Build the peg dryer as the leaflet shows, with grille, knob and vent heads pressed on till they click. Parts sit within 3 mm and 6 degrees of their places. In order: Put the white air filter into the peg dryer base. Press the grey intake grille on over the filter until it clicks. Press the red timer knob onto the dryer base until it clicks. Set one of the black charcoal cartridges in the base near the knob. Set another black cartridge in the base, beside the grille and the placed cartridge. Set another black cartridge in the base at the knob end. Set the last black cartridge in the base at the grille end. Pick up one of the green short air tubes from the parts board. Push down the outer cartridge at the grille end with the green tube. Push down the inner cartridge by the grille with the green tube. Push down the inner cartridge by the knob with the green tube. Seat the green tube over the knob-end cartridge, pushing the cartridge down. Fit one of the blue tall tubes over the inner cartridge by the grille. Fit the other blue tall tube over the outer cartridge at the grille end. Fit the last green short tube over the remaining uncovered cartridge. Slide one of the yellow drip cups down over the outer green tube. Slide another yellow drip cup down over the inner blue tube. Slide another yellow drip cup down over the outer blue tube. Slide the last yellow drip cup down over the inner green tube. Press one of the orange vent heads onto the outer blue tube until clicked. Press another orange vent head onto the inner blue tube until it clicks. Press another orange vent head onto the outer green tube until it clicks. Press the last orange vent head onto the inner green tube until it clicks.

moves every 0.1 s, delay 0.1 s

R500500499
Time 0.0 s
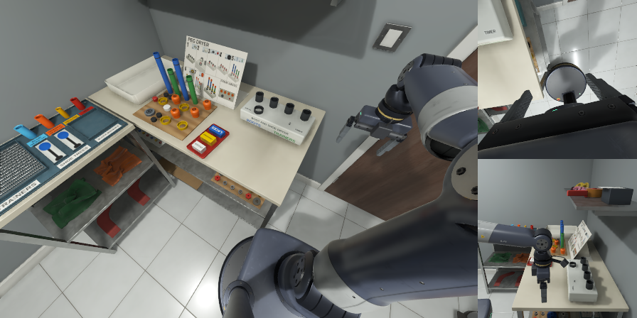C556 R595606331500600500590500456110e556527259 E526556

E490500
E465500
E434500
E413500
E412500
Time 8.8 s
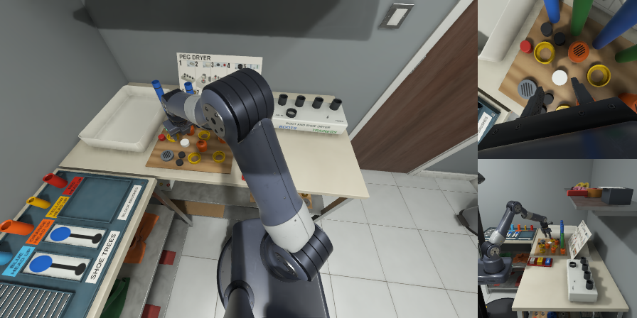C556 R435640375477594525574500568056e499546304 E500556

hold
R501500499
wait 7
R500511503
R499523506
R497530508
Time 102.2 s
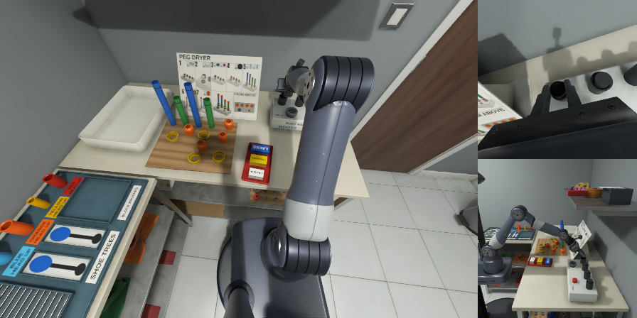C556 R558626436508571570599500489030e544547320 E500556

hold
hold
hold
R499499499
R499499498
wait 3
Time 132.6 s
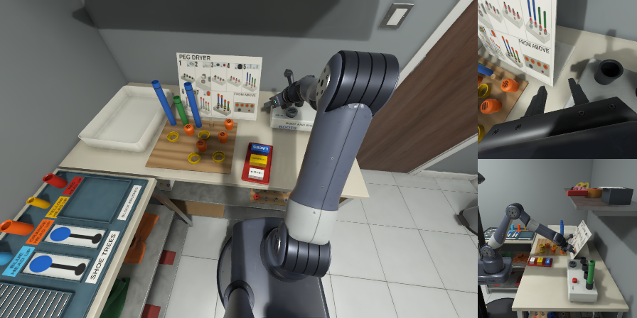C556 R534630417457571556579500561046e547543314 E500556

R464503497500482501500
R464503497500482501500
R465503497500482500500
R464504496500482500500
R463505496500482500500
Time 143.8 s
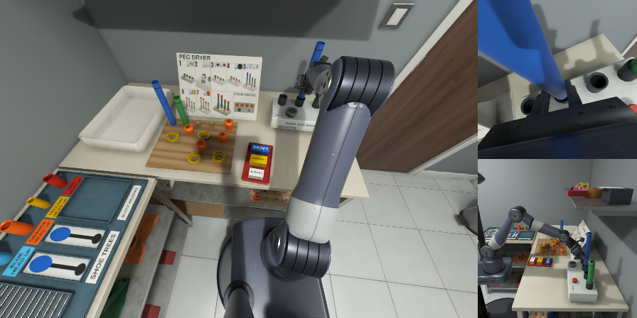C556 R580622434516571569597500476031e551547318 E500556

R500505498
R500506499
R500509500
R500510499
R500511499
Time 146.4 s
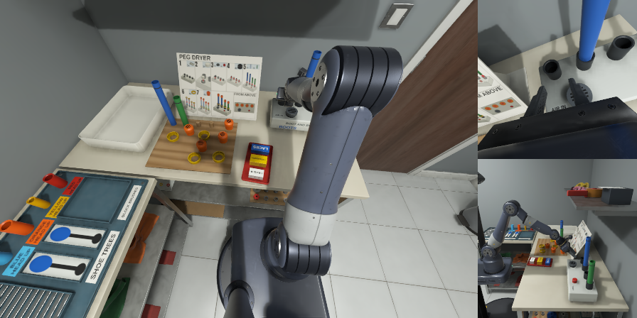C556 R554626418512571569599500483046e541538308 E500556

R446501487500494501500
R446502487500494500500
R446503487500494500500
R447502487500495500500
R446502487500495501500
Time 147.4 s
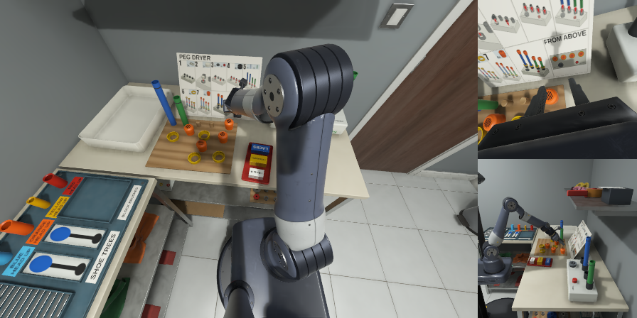C556 R494629405498571571600500503046e521537302 E500556

R447506490500495501500
R446506491500496501500
R448506492500497500500
R447507493
R448508494500498501500
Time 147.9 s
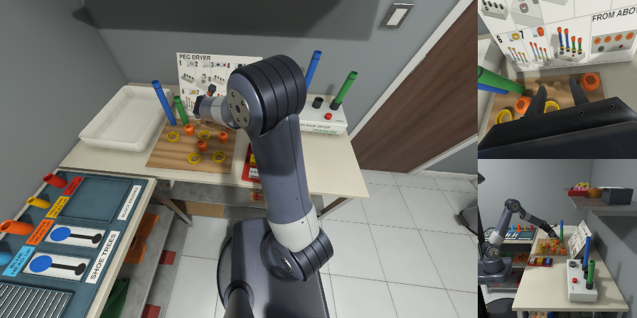C556 R462633400492571570599500511046e505543304 E500556

R448509495
R449511496500500500500
R448512497
R450512499500501500500
R453513500500502501500
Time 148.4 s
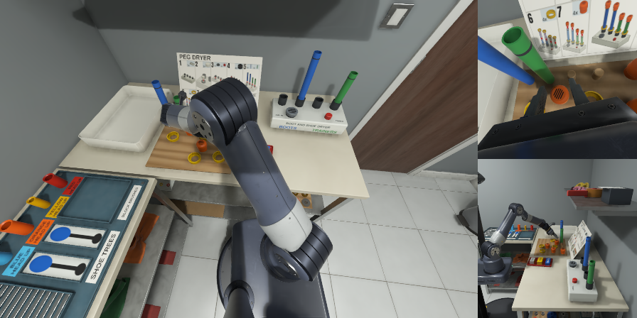C556 R433639398492571570599500511046e488556308 E500556

R460513501
R467511502501501500500
R477507502501501500500
R483505501
R493502501
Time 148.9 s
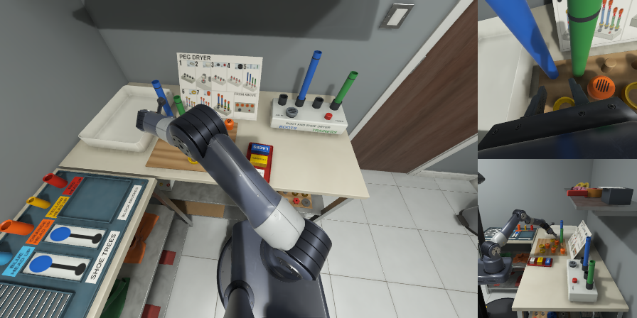C556 R415645399494571570600500509046e478568310 E500556

hold
R501499500
hold
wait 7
R502499500
hold
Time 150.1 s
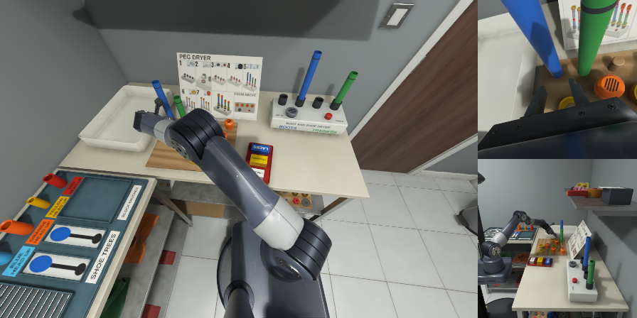C556 R413646400494571571600500509046e476570310 E500556

hold
hold
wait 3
R500501509
R499504520
R499506526500501500500
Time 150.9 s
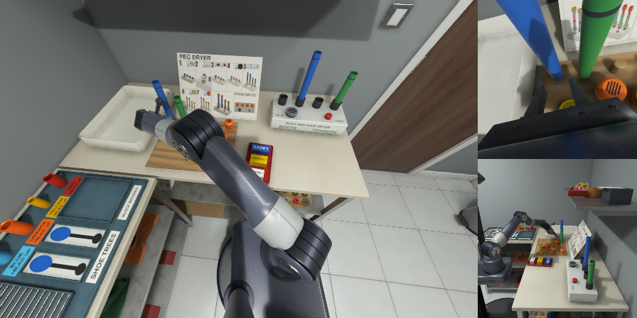C556 R413647403494571571600500509046e476572311 E500556

R498506527
R499504522
R500502515
R500500508
hold
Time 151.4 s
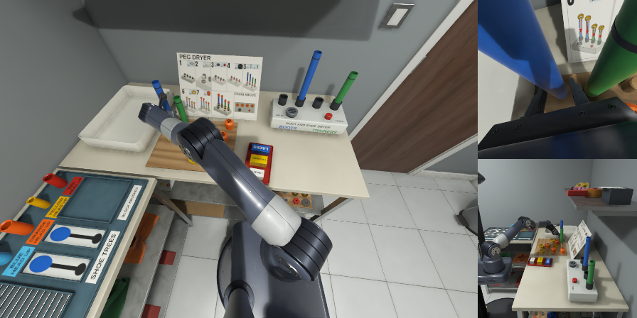C556 R412650415495571570600500508046e475584318 E500556

R501499499
hold
R501499499500500500495
hold
R501499499500500500495
hold
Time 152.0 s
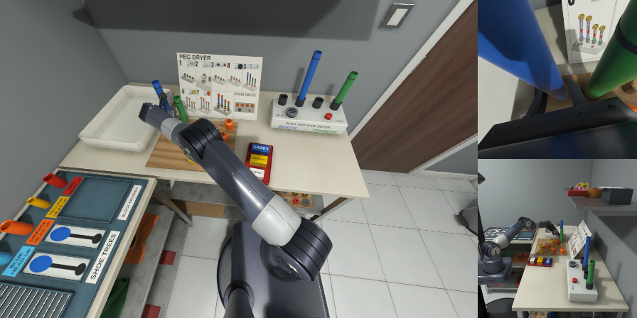C556 R412650415495571570600500508041e475585319 E500556

R501498499500500500495
hold
R501499499500500501495
hold
hold
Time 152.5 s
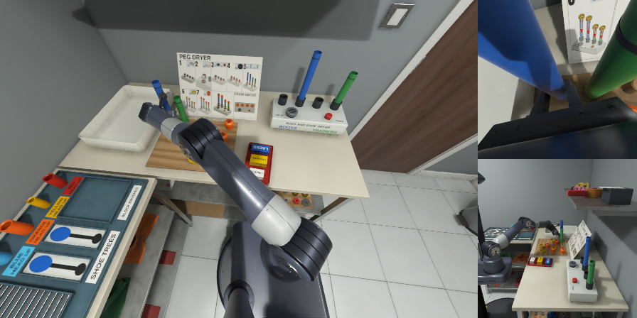C556 R412650415494571570600500508031e475585319 E500556

hold
R501490499
R501481499
R501475499
R501475498
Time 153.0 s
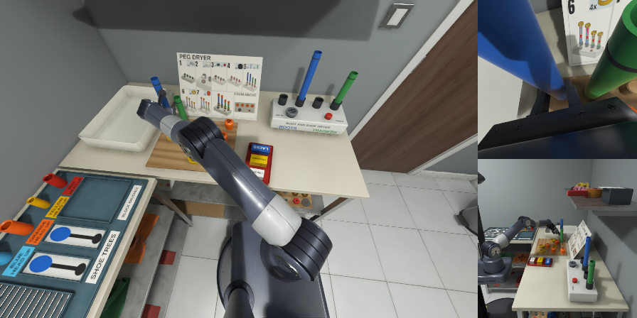C556 R412645415494571570600500508031e475583318 E500556

R503476493
R505475486
R509474474
R514474463
R518477462
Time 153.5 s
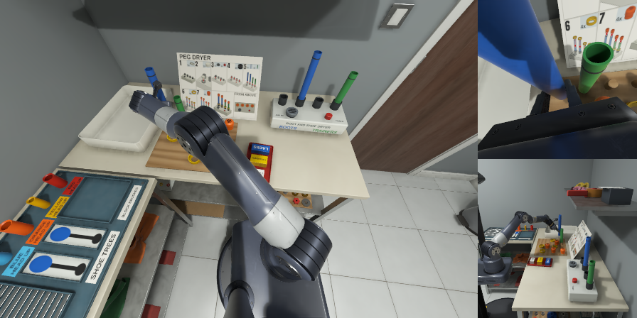C556 R415630404494571571600501508031e480565310 E500556

R521482468500501499500
R530484476
R540485483500501500500
R549487491499502500500
R552489497
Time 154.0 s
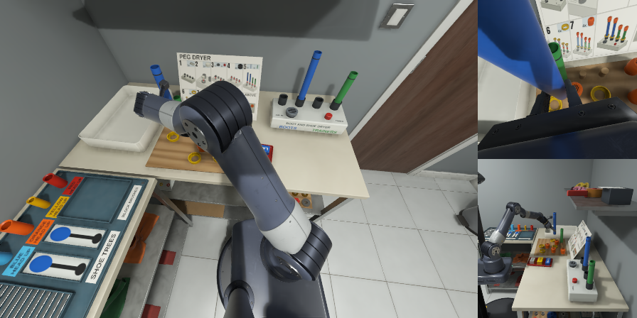C556 R431623393495570571600500507031e490550301 E500556

R554491502
R554492504500502500500
R553493506
R553493508500502500500
R554494509500502500500
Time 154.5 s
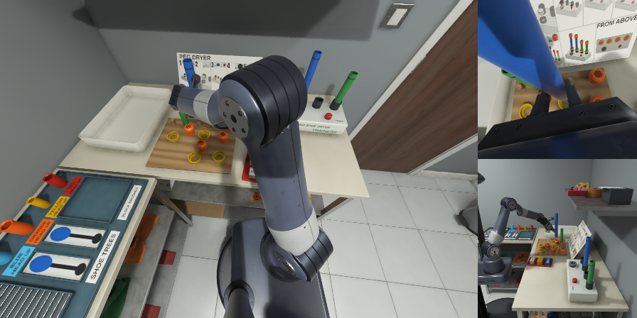C556 R463618396497571570600500504031e510537296 E500556

R554494510500502500500
R554495511500503500500
R553495512500503500500
R553495513500503500500
R554495513
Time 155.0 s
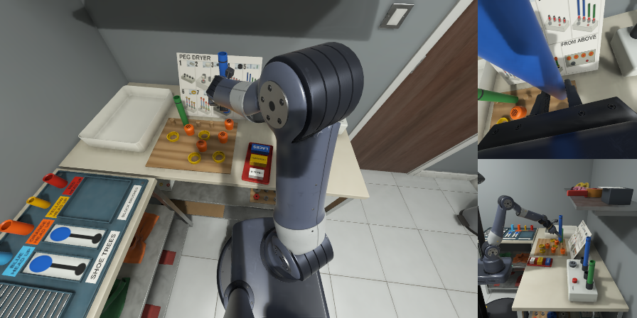C556 R489616401500571570600500500031e520533294 E500556

R552495514500502500500
R552496515500503500500
R552496517500503499500
R552497518501503499500
R551497520501503500500
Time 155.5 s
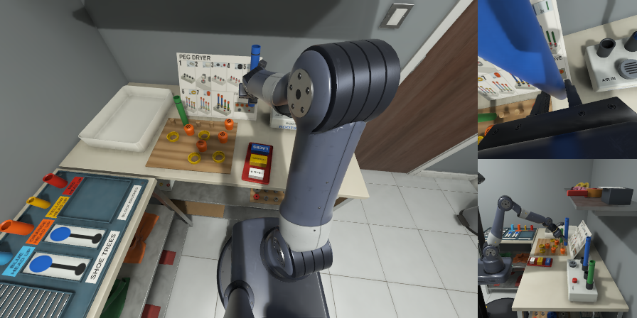C556 R519615411503571570600500495031e531533297 E500556

R551498522500503500500
R548498526500503500500
R545500528
R543502531501502500500
R540503531501502500500
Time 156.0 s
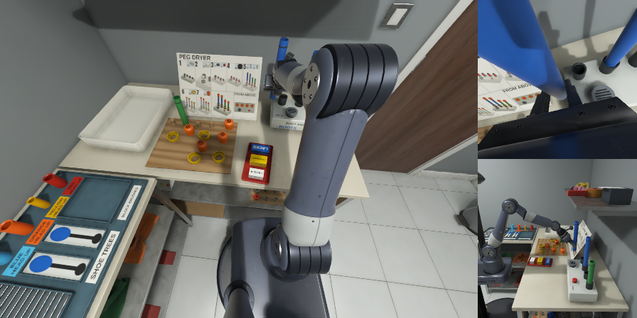C556 R543614424506571570600501491031e537536305 E500556

R533506526500502499500
R526508520
R517509514501501500500
R510510507
R504506502
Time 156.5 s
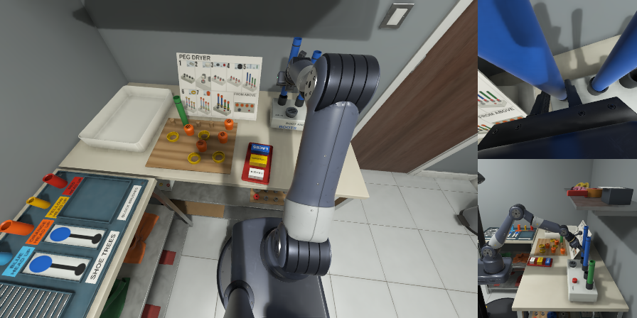C556 R557619436508571570599500489031e543545317 E500556

hold
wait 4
R499499498
hold
hold
hold
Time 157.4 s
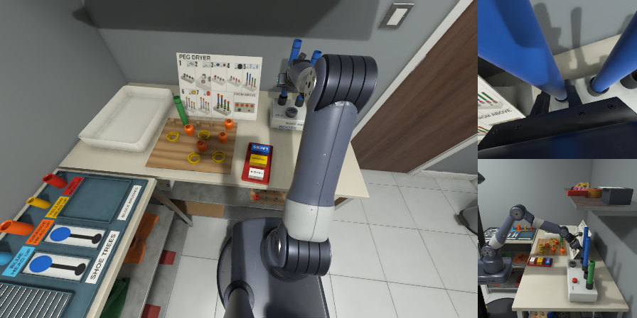C556 R557620436508571570599500488031e544546318 E500556

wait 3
R501502500
R501505500
R501505500
R501504499
R500505499
R500506499
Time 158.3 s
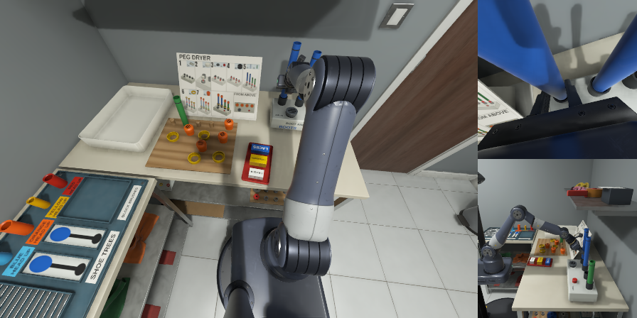C556 R558623437508571570599500489031e544547319 E500556

R500508499
R500510498
R500511498
R501509499
R501504499
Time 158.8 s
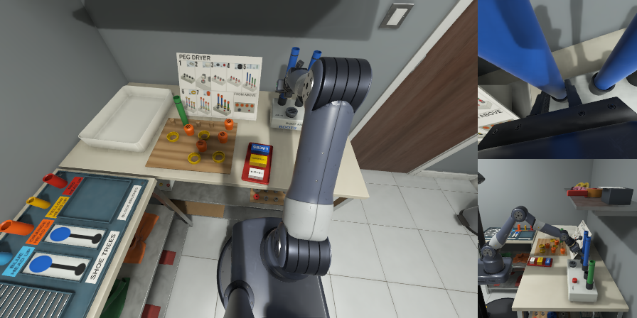C556 R557628437508571570599500488031e544548321 E500556

R500500499
R500500499
hold
R500500499500500500515
hold
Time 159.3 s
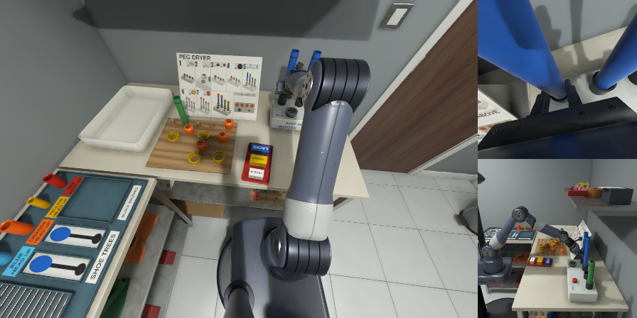C556 R557629437508571570599500488032e544549322 E500556

hold
hold
hold
hold
R500495490
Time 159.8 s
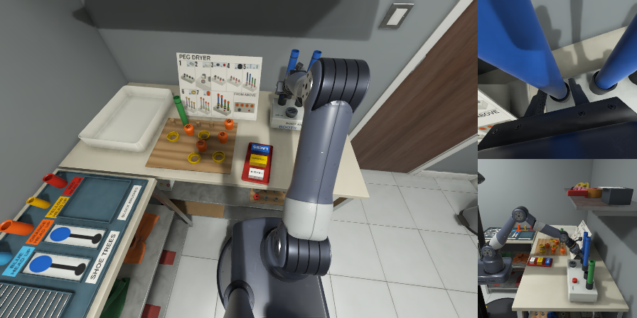C556 R557630437508571570599500488046e544549322 E500556

R497491481
R491491479
R484495482
R475499485500499500500
R465501486500498500500
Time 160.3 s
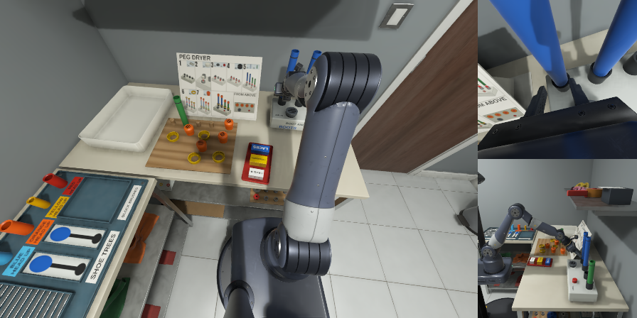C556 R552627428508571570599500489046e541542314 E500556

R457502486500497500500
R451504485500496500500
R449505484500496500500
R449505485500496500500
R449505486500495501500
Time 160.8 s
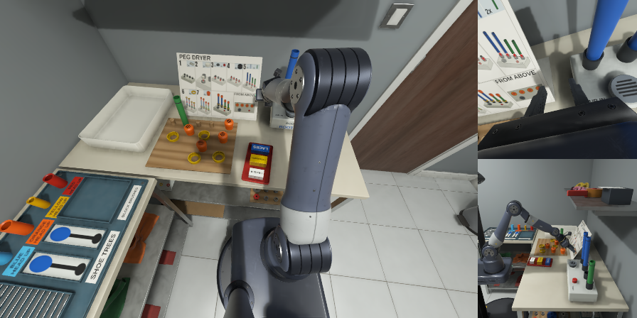C556 R530629421504571571600500494046e533540311 E500556

R449505487500494501500
R448506486499494500500
R448506486500494500500
R448506487500494500500
R449506487500494500500
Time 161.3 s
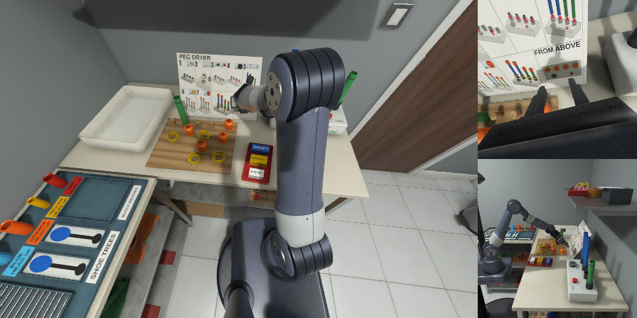C556 R501632414497571571600500504046e523540309 E500556

R449506487500494500500
R449506487500493501500
R448506487500493501500
R449506487500494500500
R449507487500495500500
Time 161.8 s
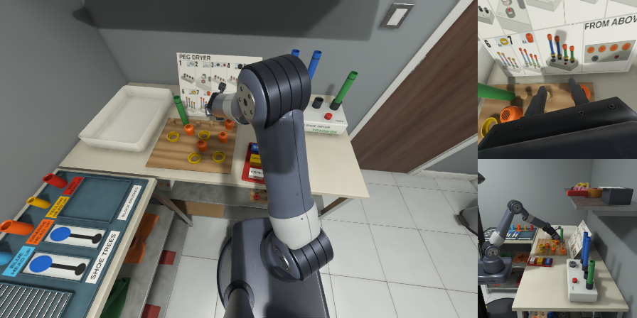C556 R470636407488571570599500517046e509544308 E500556

R449506488500495501500
R451506488500495501500
R453506488500496500500
R461504490500497500500
R467503492
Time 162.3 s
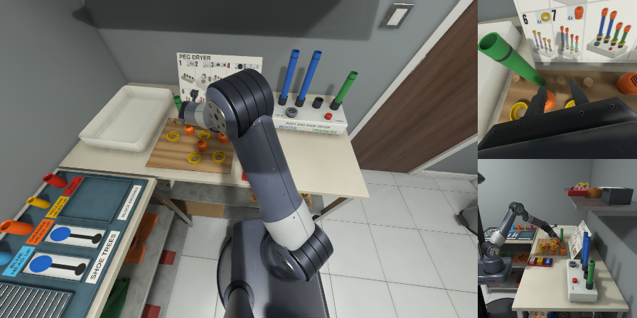C556 R445640402483571569597500524046e498549308 E500556

R476503494500498500500
R484502495
R493500497
hold
R501498500
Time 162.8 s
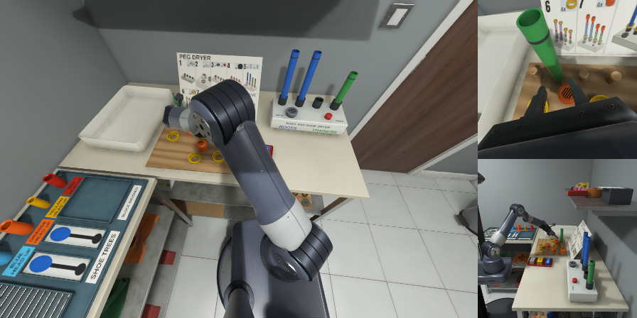C556 R433641399481571568596500527046e492553308 E500556

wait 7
R502499500
hold
hold
hold
hold
hold
hold
R498506509
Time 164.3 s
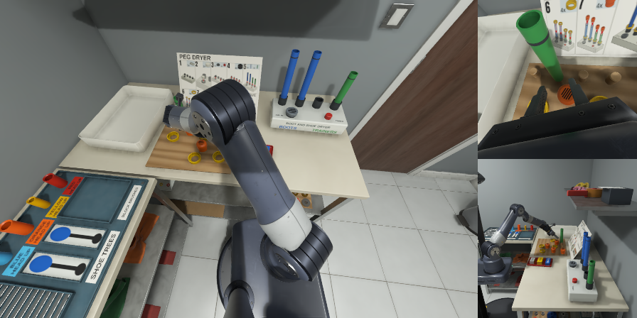C556 R433641399481571568596500527046e492553308 E500556

R495512520
R494517526
R493515525
R495512521
R497508515
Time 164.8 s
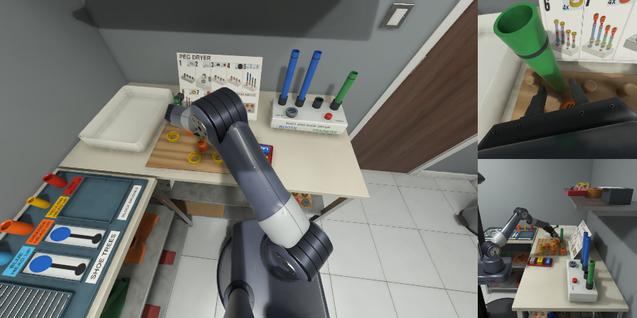C556 R429648410481571568596500527046e488564317 E500556

R499504507
hold
R500498499
hold
R501499499500500501495
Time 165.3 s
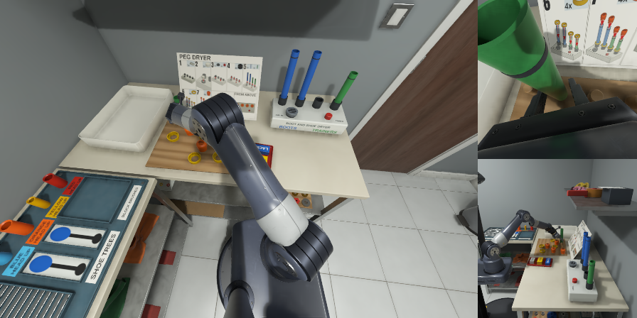C556 R429650414481571568596500527046e488566318 E500556

hold
R501499499500500500495
hold
R501499499501500500495
hold
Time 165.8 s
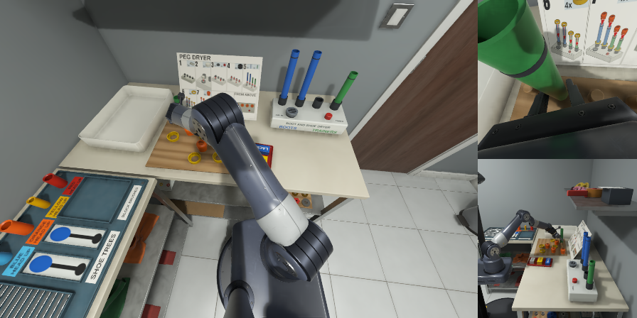C556 R429650413481571568596500527033e488566318 E500556

R501498499500500500495
hold
hold
R501499499500500501505
hold
hold
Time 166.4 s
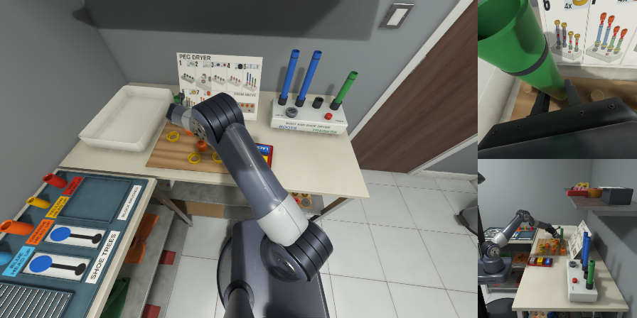C556 R429650413481571568596500527031e488566318 E500556

hold
R500490499
R500480499
R501475499
R503477499
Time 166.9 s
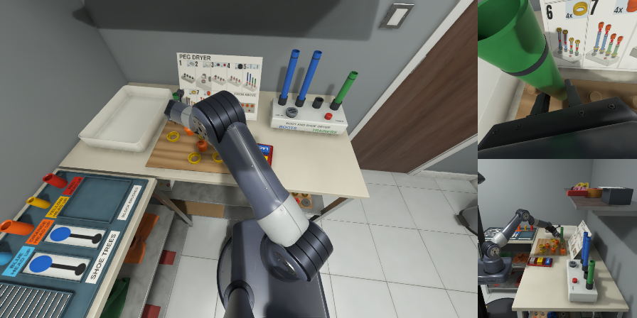C556 R429644413480571568596501527031e489563317 E500556

R508478500
R517481499
R532483498500501500500
R546484497500502500500
R553486497500503500500
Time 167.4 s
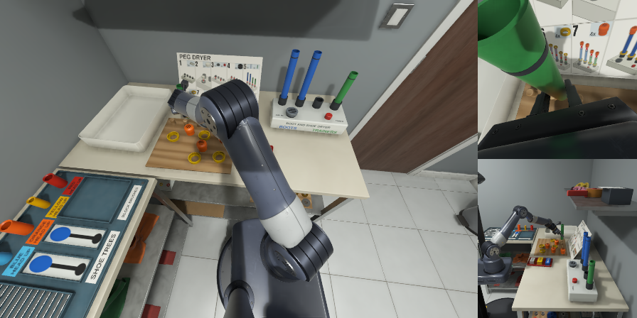C556 R439635413481570568596501526031e495556314 E500556

R554488498500505500500
R555490498500506499500
R556491497500505499500
R556491497500506500500
R556491497500506500500
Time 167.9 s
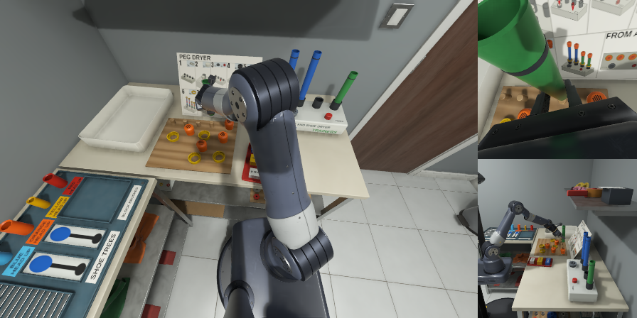C556 R471629412488570570599500517031e512543308 E500556

R556492497500506500500
R555493498500507500500
R555493498500507500500
R556493497500507500500
R556493497500508500500
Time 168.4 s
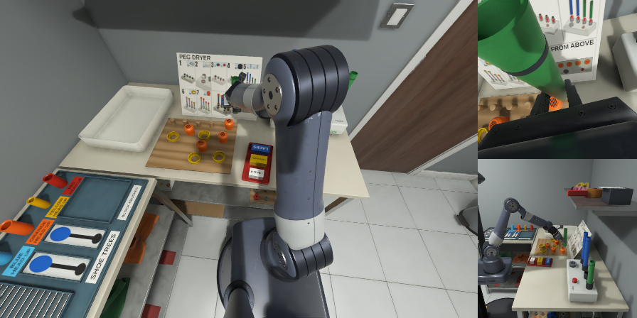C556 R499626411495570571600501506031e522537304 E500556

R556493498500508500500
R556493499499507500500
R556493499500507499500
R556494500500508499500
R556493501500508500500
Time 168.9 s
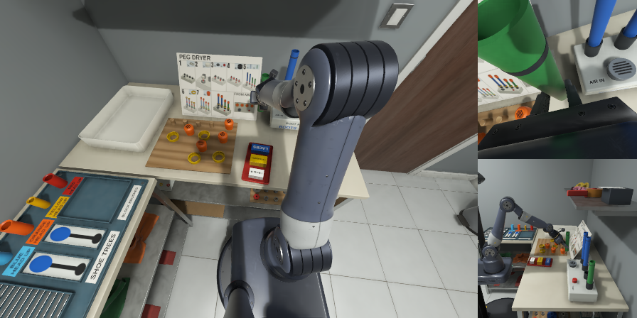C556 R529623410505571571600500492031e532534300 E500556

R556493502500508500500
R555493502500507500500
R556494503500507500500
R556494505500507500500
R555493507500506499500
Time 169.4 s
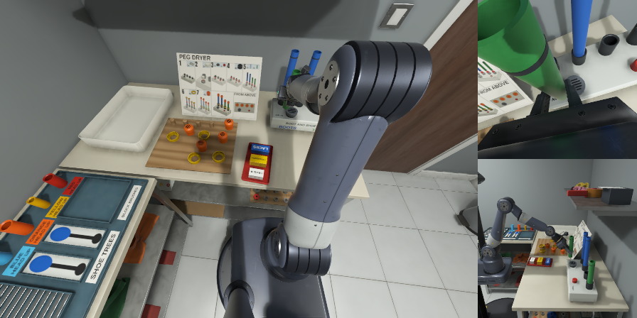C556 R559620412515571569598501478031e541534300 E500556

R553493510500506499500
R552494515500506500500
R551494520500505500500
R545495523501505500500
R540498525501504500500
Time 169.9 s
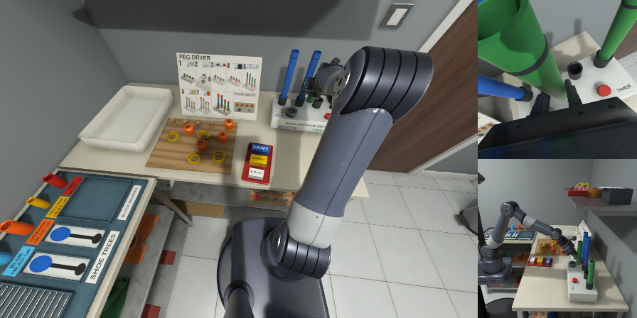C556 R589617422522571567595501468031e553541309 E500556

R534502523500503499500
R528506519500502500500
R518509512501501500500
R509510506
R503506502
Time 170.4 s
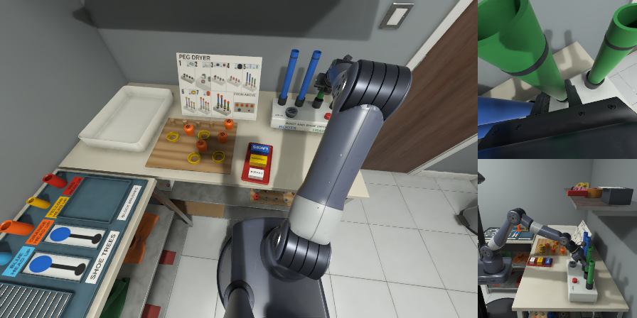C556 R602621431524571566594501465031e559549319 E500556

hold
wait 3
R499499498
hold
R499498499
hold
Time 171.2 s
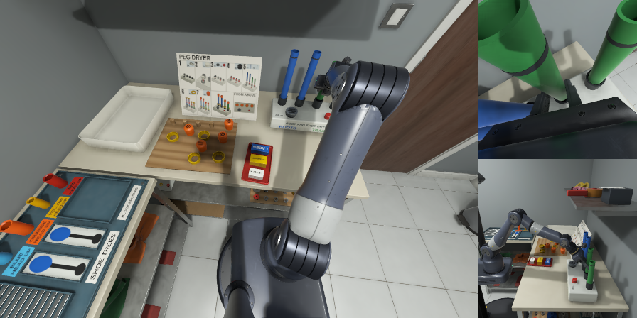C556 R602621431524571566594501465031e559549319 E500556

hold
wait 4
R500501498
R500504497
R500505497
R500505498
